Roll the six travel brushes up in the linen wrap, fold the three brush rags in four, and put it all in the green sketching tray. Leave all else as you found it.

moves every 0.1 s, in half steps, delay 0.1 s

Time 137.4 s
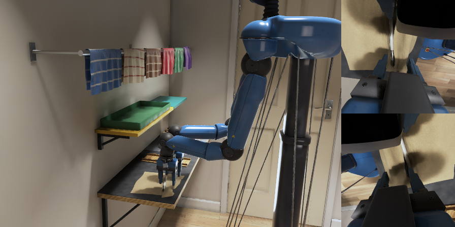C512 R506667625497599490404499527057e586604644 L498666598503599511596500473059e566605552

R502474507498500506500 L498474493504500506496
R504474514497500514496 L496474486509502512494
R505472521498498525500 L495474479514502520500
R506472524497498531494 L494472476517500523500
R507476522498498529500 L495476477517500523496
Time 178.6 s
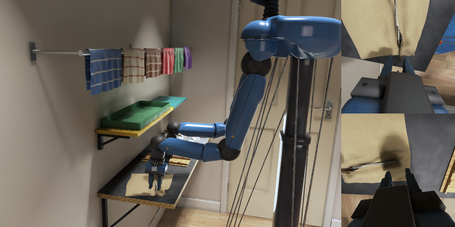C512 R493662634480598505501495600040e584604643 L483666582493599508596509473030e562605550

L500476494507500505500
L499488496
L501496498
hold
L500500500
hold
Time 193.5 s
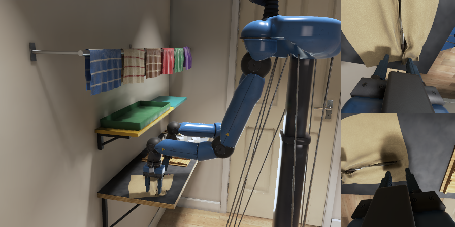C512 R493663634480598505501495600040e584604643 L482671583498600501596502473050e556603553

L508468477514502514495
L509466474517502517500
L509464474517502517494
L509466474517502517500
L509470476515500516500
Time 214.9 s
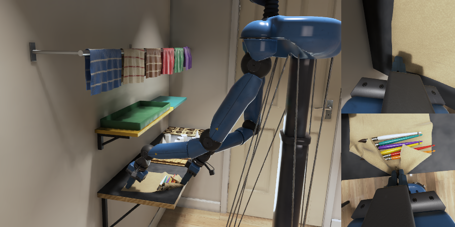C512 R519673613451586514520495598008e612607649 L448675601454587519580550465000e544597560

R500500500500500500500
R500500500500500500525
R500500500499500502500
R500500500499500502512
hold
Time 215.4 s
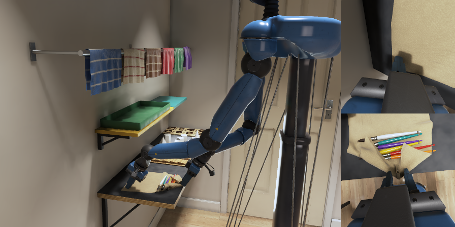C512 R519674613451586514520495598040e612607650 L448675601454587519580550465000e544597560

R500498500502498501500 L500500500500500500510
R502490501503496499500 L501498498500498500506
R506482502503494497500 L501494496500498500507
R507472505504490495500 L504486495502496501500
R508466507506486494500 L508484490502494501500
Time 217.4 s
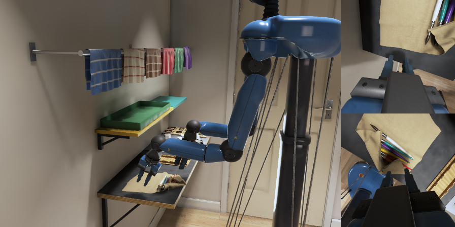C512 R512655624470595507447477582031e605607646 L468660584466592521588539474031e564605548

R485492514507480492500 L526490482503500492504
R488494510505484493500 L520492486502500494500
R491496507504488495500 L515494488
R496496505 L509496493501500498500
hold
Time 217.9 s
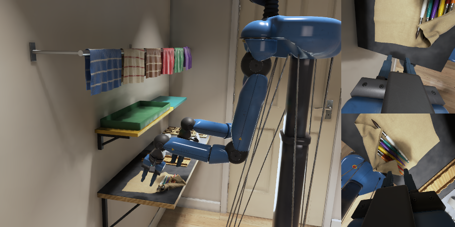C512 R508654627475597507433477571031e600607645 L474658580470593523590535475035e569606546

hold
hold
R496504492496492499494 L506500506501500496500
R493510485494482500489 L513502511501500492503
R490512481492476499500 L518502515501502490500
R490514480490474499484 L523500519504502489505
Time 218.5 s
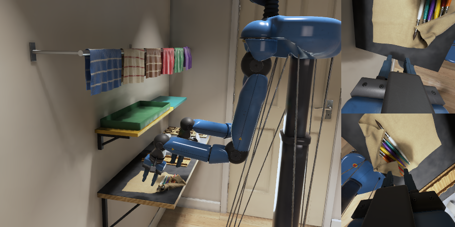C512 R508655626475597503428479567031e599606645 L476658581474594524591532475035e569606546

R490514475488470498500 L525500520505502487500
R489514473488468498491 L527502520505502485500
R488516474488468498500 L526502522505502485500
R490518475486468497497 L526502522505502485503
R489516477488472498500 L525502520505502485500
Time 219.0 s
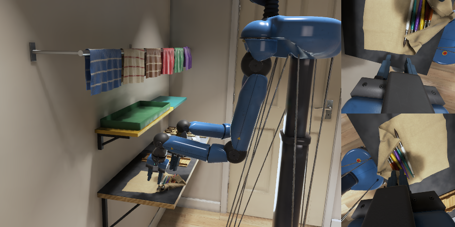C512 R505659619479597486412487545010e595606644 L483658586486595528594521474040e568606547

R490516480488476498495 L524502517505502487500
R493514483490482499500 L520502516504500489500
R496512488492490499500 L517504512501500490500
R497512490494496498500 L513506511501502490500
R496512492495498496500 L512510508503502492503
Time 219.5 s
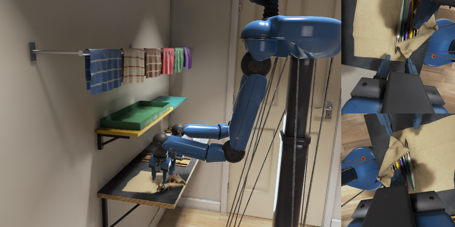C512 R502664614485595472404493528000e590605644 L489659591498595531596511474043e566606548

R496512494 L510516508502500494500
R497512497497500497500 L510522508500500494500
R499512496497500497500 L508524507500500494500
R497512497497500497500 L507524505500500494503
R497510497497500497500 L507524505500500494503
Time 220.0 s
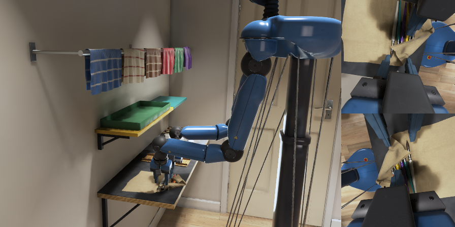C512 R502667612488594469404497527000e587604644 L492664593505594533596505473043e565605549

R499508497499500497500 L507524505500500494503
R501508498499500497500 L505520504
R498506499499500497500 L503512503501500498500
L502506501
hold
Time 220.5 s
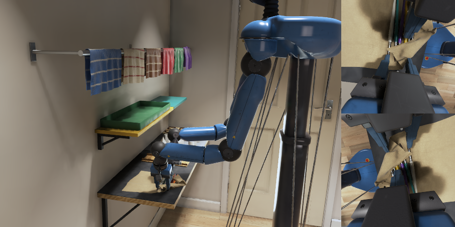C512 R501670611491594467404500527000e585604643 L493670594509594533596500473046e563605549

hold
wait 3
R501500498
R501502498
R502504501
R502504501
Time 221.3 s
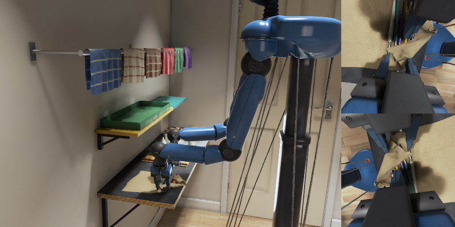C512 R501670611491594467404500527000e584604643 L493671594509594533596500473046e563605549

R500506500
R500506500
R500504500
R500506500
R500506500
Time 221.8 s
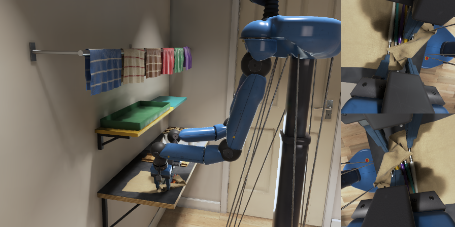C512 R501672611491594467404500527000e584604643 L493671594509594533596500473046e563605549

R500504500
R500504500
R502506501
R500500500
hold
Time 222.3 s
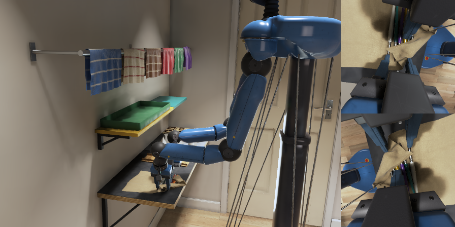C512 R501672611491594467404500527000e584604643 L493670594509594533596500473046e563605549

R500500500
hold
hold
hold
hold
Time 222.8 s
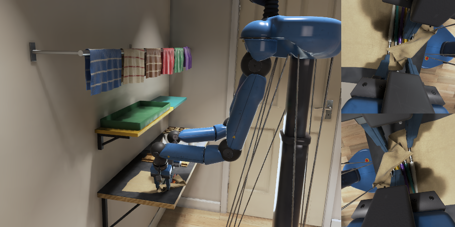C512 R501672611491594467404500527000e584604643 L493671594509594533596500473046e563605549

L500500500500500500460
L500500500500500500460
L500500500500500500460
hold
L500498500500500500460
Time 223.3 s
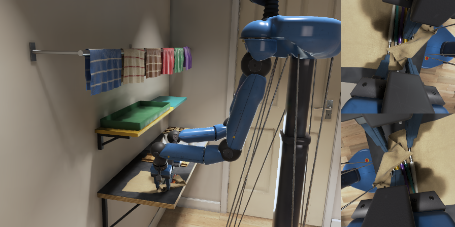C512 R501672611491594467404500527000e584604643 L493671594509594533596500473043e563605549

L500498500500500500472
hold
hold
hold
hold
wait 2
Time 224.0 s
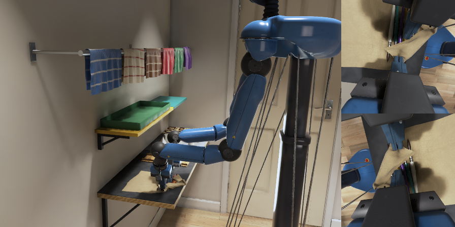C512 R501672611491594467404500527000e584604643 L493670594509594533596500473001e563605549

hold
hold
hold
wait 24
L501498498
L501496496
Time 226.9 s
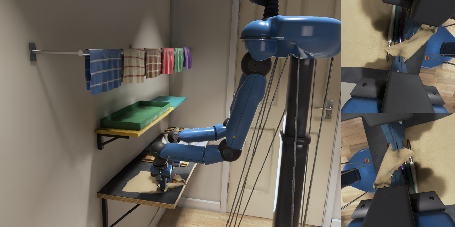C512 R501672611491594467404500527000e584604643 L493670594509594533596500473001e563605549

R500502500 L501494496
L499494496
L500494494
L501496492
L501496490
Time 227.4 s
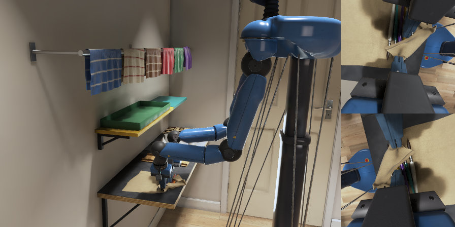C512 R501672611491594467404500527000e584604643 L493669593509594533596500473001e563605549

L501496485501500503500
L500496483501500504500
L500496481501500504500
L499496478501500504500
L499496478502500505500
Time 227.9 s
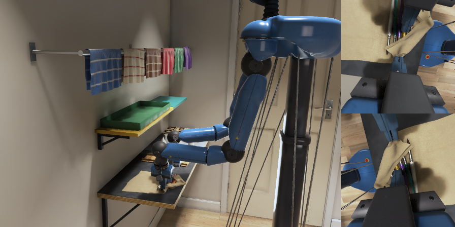C512 R501672611491594467404500527000e584604643 L494668589507594533596503473001e566606547

L501498479502500505500
L500498481501500504500
L498496482501500504500
L499498485501500504500
L500498487
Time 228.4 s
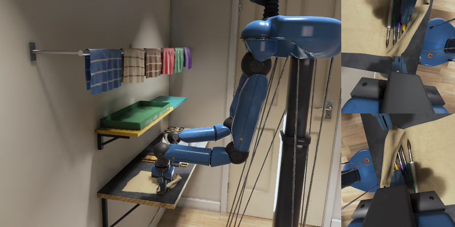C512 R501672611491594467404500527000e584604643 L493667583502594535596507473001e570606546

R502502501
hold
hold
hold
L504500499501500504500
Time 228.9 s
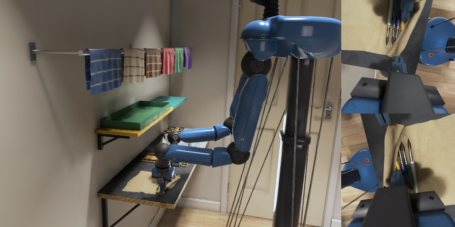C512 R501673611491594467404500527000e584604643 L493667582501594535596508473001e571606545

L509500499501500509500
L513500500501500509500
L515502499500500511500
L517502500502500513500
L517502500502500513500
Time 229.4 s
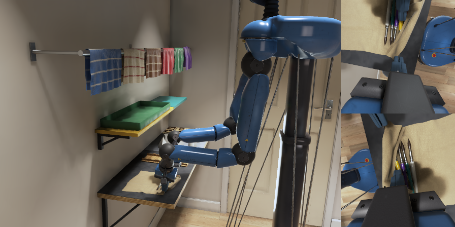C512 R501673611491594467404500527000e584604643 L496667581495593535595516473001e577607544

L515500499502500513500
L515500501502500513500
L516504502502498513500
L516506502501498515500
L516506502501498515500
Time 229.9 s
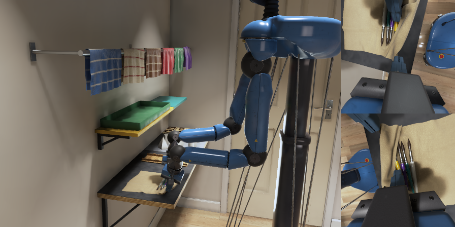C512 R501673611491594467404500527000e584604643 L500668582483591537592528474001e588607542

L516508503501498515500
L511506504500500513500
L504502501500500506500
L500500500
hold
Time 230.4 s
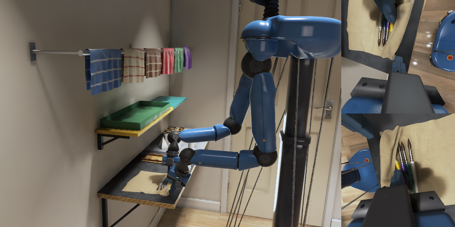C512 R501673611491594467404500527000e584604643 L504669582472589537589539475000e596606539

R500500500
hold
R500496500500500500510 L501496498500500500510
R501488503501500503507 L498490493499500502500
R502480505503500503510 L497484490501500503520
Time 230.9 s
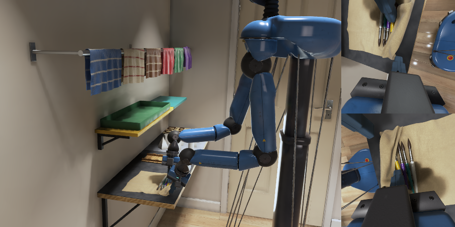C512 R501672611491594467404500527000e584604643 L504669582471589537589539475000e596606539

R502476507503500503500 L498480489501500503500
R502474511505500504512 L497478484499500502525
R505472517509502505500 L494478481499500497500
R505472521513502505515 L488476479498500495530
R508472526518502504500 L483476475494498492500
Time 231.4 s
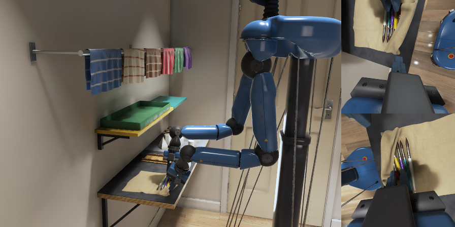C512 R502666614487595472404495527016e588605644 L502664578471588537588540475000e598606540

R508470531520502505506 L482478474493498489523
R508472531521500506500 L481478476493500489500
R509476529520502505507 L483480477495500490506
R506480524516502503500 L486484480496498492500
R505486517509500503500 L490490486496498494500
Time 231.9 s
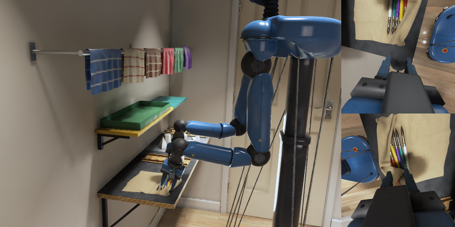C512 R504658622482598490405485527035e593606644 L498658571479592532592530474040e589607542

R504494508506500502500
hold
hold
R491504488501500496496 L499498496502502501500
R482508479502500494493 L499498491
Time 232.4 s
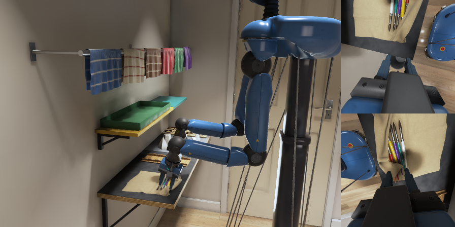C512 R505656624480598495405482526035e594606644 L496656569481593530593527474040e587607542

R476508472502500494500 L498498489504500499500
R473510467503500492500 L498498487505500498500
R470512464505500493500 L501496485505502498500
R469514463505502493500 L501496485504502499500
R470514464503502492493 L498496487503502499500
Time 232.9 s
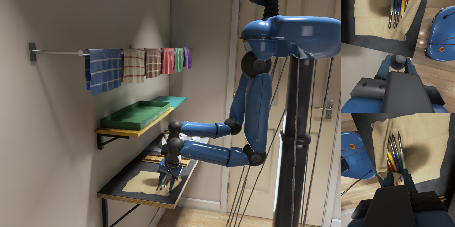C512 R498659617487599498404488526028e583603640 L496656566482592534593528474040e586607543

R472514467503500492490 L500498489503502499500
R474514472505500493500 L499498491
R476514477502500494500 L500498494503500499500
R481516483500500494500
R484518486500500494500
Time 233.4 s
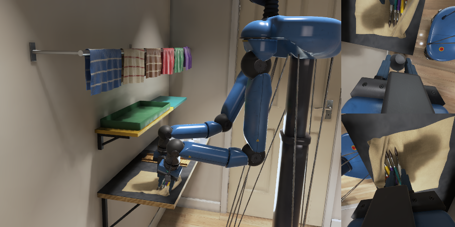C512 R490664608494600501404494526018e569597634 L496655563483591537593528474040e586607543

R486520486498500495500 L500500500
R487520489498500495500
R490518492498500495500
R493518495
R496516499
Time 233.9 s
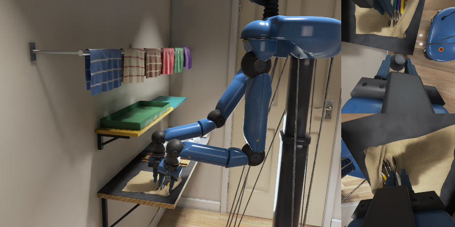C512 R487669605500600500404500527018e560591630 L496655563483591537593527474040e585607543

R498514499500500500500
R500512500
R501512498
R503510499
R500510500
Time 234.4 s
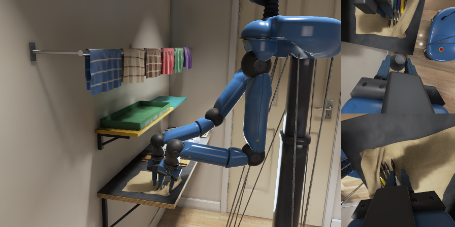C512 R486673604500600500404500527018e557589629 L496655563483591537593527474040e585607543

R500508500
R500504500
R500502500
hold
hold
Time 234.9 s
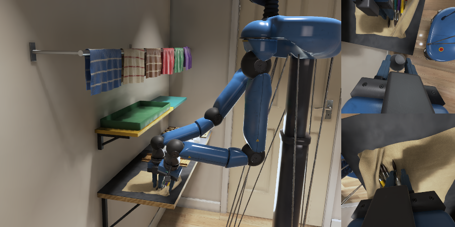C512 R486675604500600500404500527018e556588629 L496655563483591537593527474040e585607543

hold
hold
R500500500500500500482
hold
hold
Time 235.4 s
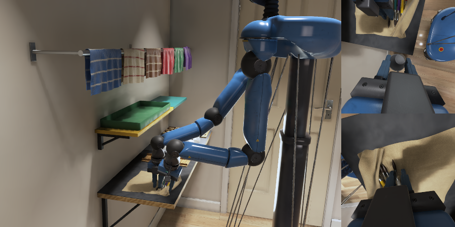C512 R486676604500600500404500527018e556588629 L496655563483591537593527474040e585607543

hold
hold
hold
hold
hold
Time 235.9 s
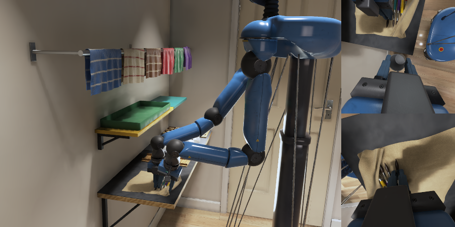C512 R486675604500600500404500527009e556588629 L496655563483591537593527474040e585607543

R500492500499500502500
R497486501501500504500
R497486501502500505500
R495490502504500508500
R484492503504500514500
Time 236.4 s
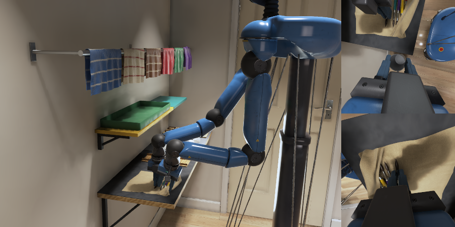C512 R485673604497600501404497527009e559590630 L496655563483591537593527474040e585607543

R475496504504500518500
R465498509505500521500
R456498510506500524500
R457498508506502519500
R466498507504500514500
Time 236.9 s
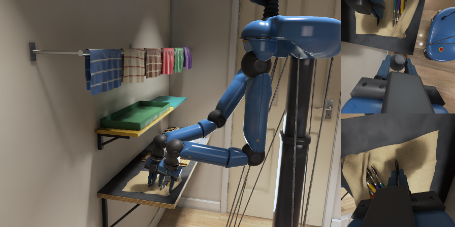C512 R476672606478597506406478526009e561591630 L496655563483591537593527474040e585607543

R476502506504500508500
R486508504501500503500
R491510501
R495512502
hold
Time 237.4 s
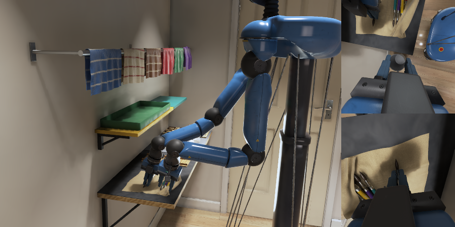C512 R471674607474596507407473526009e557588629 L496655563483591537593527474040e585607543

hold
hold
R502500501500500500510
R500500500500500500507
R500500500
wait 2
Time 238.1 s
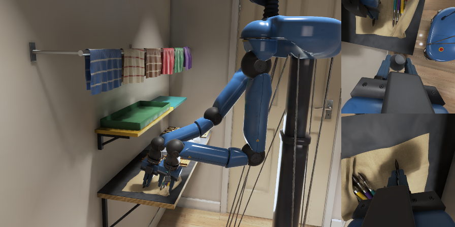C512 R471675607474596507407473526014e556588628 L496655563483591537593527474040e585607543

hold
hold
hold
hold
R503492499
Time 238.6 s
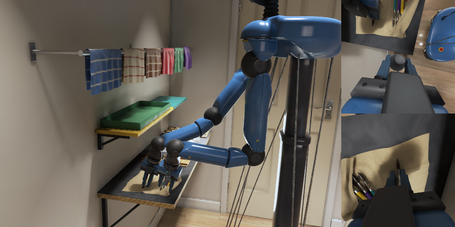C512 R471675607474596507407473526016e556588628 L496655563483591537593527474040e585607543

R504482499
R505478498
R507476498
R516476508
R527474520499500497500
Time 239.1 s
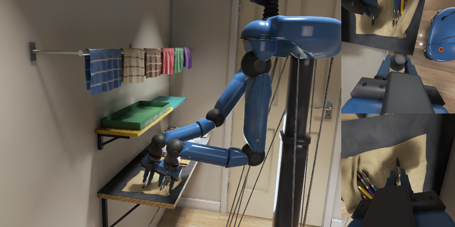C512 R472670607474596507407473526016e559590629 L496655563483591537593527474040e585607543

R538476535499500496500
R547478547500500494503
R548484549498500493500
R546488548496502492500
R541498545498502489500
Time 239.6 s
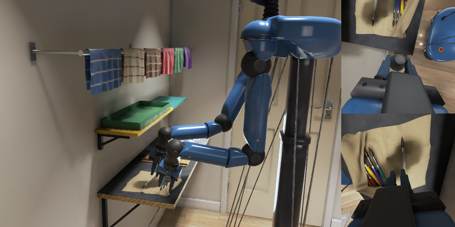C512 R483664617478597506406477526016e572599636 L496655563483591537593527474040e585607543

R536506543498500487500
R532510541495500483500
R531510539495500483500
R527510531497500484500
R521508524498500487500
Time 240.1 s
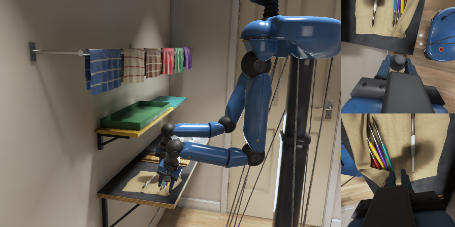C512 R493665629491600502404490527019e577601642 L496655563483591537593527474040e585607543

R510504512498500493500
R503500503
hold
hold
R502508507499496497500
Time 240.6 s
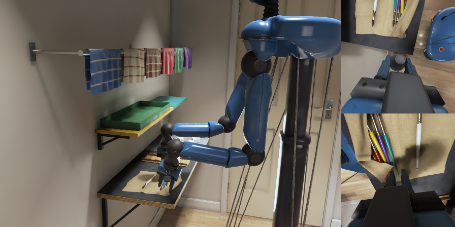C512 R496666632497600501404497527019e576601643 L496655563483591537593527474040e585607543

R502518513499490497500
R502522513499490497500
R502522511499492496500
R502520507
R499518502
